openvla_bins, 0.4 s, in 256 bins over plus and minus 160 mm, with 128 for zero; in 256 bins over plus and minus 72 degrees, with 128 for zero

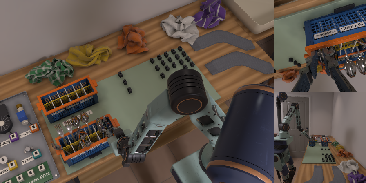R -107 173 1238, -34 -13 93, -88 40 -26, 16. Base. Camera 2134, 2 -51 -86

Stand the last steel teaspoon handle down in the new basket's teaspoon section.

133 130 115 128 128 128 30 128 128 128
